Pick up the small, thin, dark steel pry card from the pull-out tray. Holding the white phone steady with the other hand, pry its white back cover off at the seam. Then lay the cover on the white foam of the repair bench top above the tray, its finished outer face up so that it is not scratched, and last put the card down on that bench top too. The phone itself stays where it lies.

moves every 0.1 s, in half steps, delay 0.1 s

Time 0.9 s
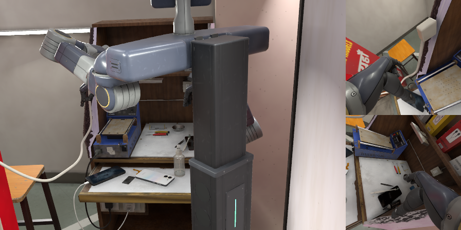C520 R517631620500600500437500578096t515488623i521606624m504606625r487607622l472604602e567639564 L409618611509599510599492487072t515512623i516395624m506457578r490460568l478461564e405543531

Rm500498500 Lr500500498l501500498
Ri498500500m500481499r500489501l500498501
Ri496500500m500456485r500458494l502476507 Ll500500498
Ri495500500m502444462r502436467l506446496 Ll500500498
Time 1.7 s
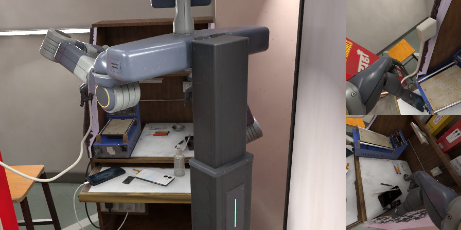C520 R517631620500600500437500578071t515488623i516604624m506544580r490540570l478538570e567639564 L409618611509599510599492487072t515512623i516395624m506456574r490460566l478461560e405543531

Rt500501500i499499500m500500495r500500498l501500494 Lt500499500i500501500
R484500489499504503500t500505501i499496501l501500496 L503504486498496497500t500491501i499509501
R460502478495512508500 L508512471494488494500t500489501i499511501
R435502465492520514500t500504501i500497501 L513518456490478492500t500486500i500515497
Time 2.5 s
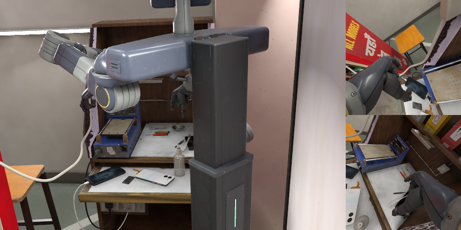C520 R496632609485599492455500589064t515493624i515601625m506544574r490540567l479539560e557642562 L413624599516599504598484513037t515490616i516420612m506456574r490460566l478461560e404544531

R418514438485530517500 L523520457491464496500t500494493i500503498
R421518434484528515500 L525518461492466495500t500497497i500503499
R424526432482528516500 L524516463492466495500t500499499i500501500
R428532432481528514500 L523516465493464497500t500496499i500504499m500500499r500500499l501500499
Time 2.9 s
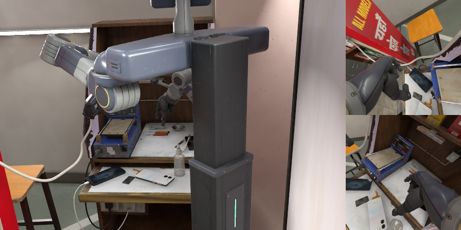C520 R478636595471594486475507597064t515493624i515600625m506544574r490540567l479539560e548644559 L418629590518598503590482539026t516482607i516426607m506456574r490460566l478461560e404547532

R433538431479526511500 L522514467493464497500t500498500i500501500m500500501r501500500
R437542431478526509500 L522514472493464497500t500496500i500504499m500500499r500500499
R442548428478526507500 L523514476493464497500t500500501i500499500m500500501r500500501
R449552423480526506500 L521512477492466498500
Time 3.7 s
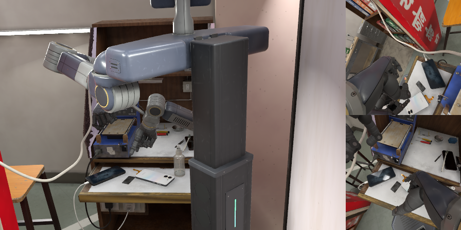C520 R454656562452584476512534593064t515493624i515600625m506544574r490540567l479539560e542645559 L427635579520598503555487582023t516480607i517427607m506456574r490460566l479461559e404554535

R519536429502534511500 L519514486492466498500
R531530448509532511500e551492397 L519514486492466498500
R537528469515530509500e556484413 L518514487493464500500
R539526490517526508500 L517516489493464500500
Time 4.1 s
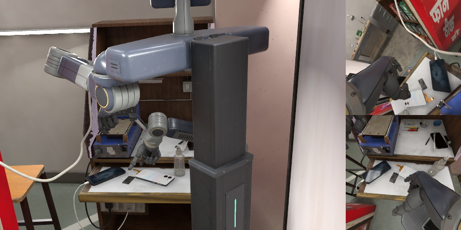C520 R459665549441580495534531589064t515493624i515600625m506544574r490540567l479539560e552643538 L431638576520598503528492596023t516480606i517427608m506456575r490460566l479461559e404559536

R534522505516522507500 L518518491493464500500
R521514508511514502500 L516520492491466501500
R509506504 L516520492491466501500
R503500501502502499500 L516522492493464500500
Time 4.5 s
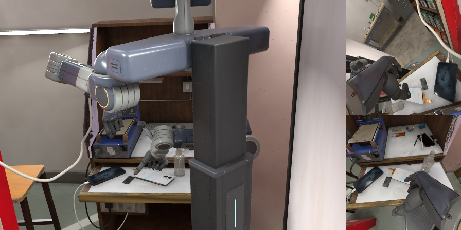C520 R463668550439579508543525587064t515493624i515600625m506544574r490540567l479539560e557641533 L435643574519598501501498600023t516480606i517427608m506456575r490460566l479461559e403564536

L515524493493464500500
L515526493492466503500
L516528495492466503500
L514530496493464504500
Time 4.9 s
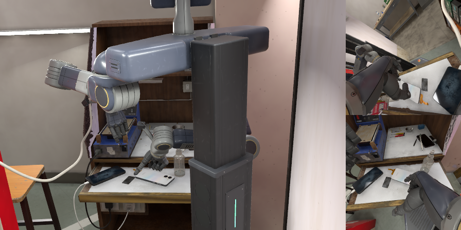C520 R463668550439579509543524587064t515493624i515600625m506544574r490540567l479539560e557641533 L438649573517599500474504597023t516480606i517427608m506456575r490460566l479461559e402569536

R500500500 L514532496493464504500
L514536496493464504500
L512540497494464506500
L512544497494466506500
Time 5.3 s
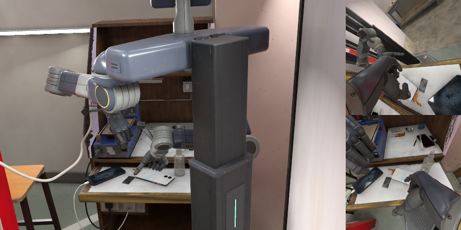C520 R463668550439579509543524587064t515493624i515600625m506544574r490540567l479539560e557641534 L440657572513599499449508585023t516480606i517427608m506456575r490460566l479461559e401575534

L512548497497466507500
L511550498498466508500
L509554499496466509500
L509558499498464508500
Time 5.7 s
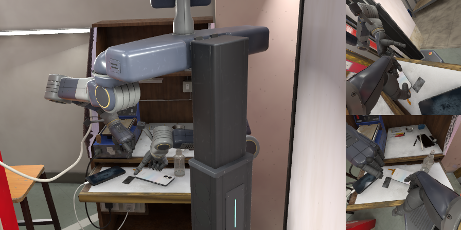C520 R463668550439579509543524587064t515493624i515600625m506544574r490540567l479539560e557641534 L442669572507600499428506569023t516480606i517427608m506456575r490460566l479461559e401581533

L507560500501464509500e500524496
L507554500501470509500e501520494
L507546500501476509500
L504530500502484506500
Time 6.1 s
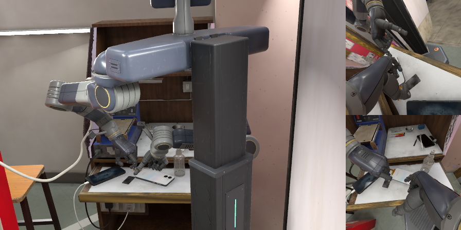C520 R463668550439579509543524587064t515493624i515600625m506544574r490540567l479539560e557641534 L443680573502600499415502552023t516480606i517427608m506456575r490460566l479461559e401585532

L502512499501492502500
hold
hold
hold
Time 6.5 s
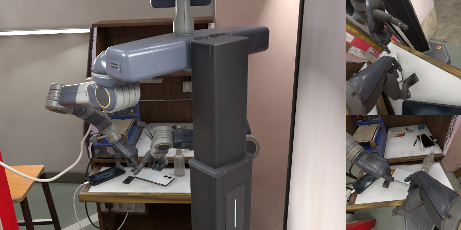C520 R463668550439579509543524587064t515493624i515600625m506544574r490540567l479539560e557641534 L443683573500600500412500547023t516480606i517427608m506456575r490460566l479461559e401587531

hold
hold
L502496499
hold
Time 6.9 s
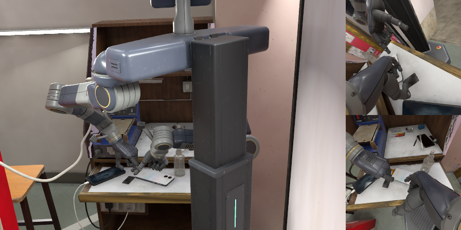C520 R463668550439579509543524587064t515493624i515600625m506544574r490540567l479539560e557641534 L443683573500600500412500547023t516480606i517427608m506456575r490460566l479461559e401587531

hold
L501502497t500501500
L503514498t500503500i499497500
L502528499
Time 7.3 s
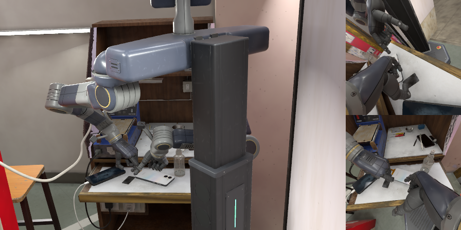C520 R463668550439579509543524587064t515493624i515600625m506544574r490540567l479539560e557641534 L444684573500600500412500547024t516480606i517426608m506456575r490460566l479461559e401588531

L502534499
L502536499
L503530498
L502522499501500502500
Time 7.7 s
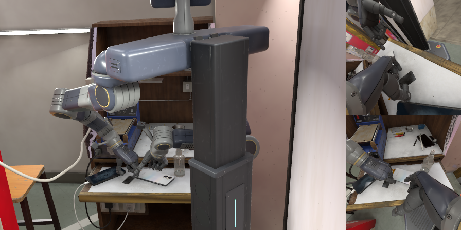C520 R463668550439579509543524587064t515493624i515600625m506544574r490540567l479539560e557641534 L444690573500600500412500547027t516482607i516424608m506456575r490460566l479461559e403592532

L502516499
L502510499
L502506499
hold
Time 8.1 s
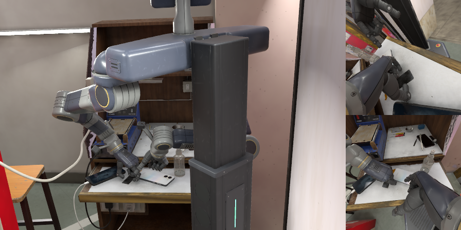C520 R463668550439579509543524587064t515493624i515600625m506544574r490540567l479539560e557641534 L444694573500600500412500547027t516482607i516424608m506456575r490460566l479461559e405595532

hold
hold
hold
L499504498
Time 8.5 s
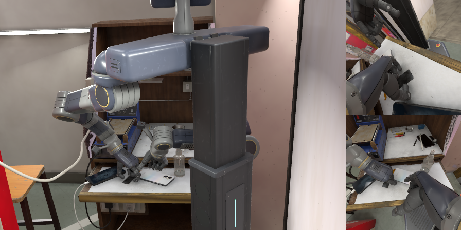C520 R463668550439579509543524587064t515493624i515600625m506544574r490540567l479539560e557641534 L444694573500600500412500547027t516482607i516424608m506456575r490460566l479461559e405595532

L499508498
L502508499
L502508499
R502500499
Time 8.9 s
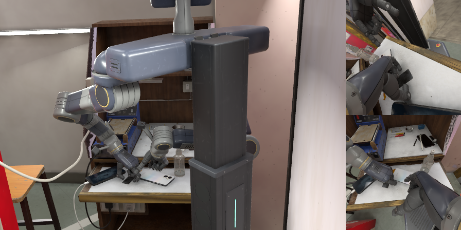C520 R463668550439579509543524587064t515493624i515600625m506544574r490540567l479539560e557641534 L444695573500600500412500547027t516482606i516424607m506456575r490460566l479461559e406596532

Lt500495500i500505501
hold
hold
Lt501497500i501505501
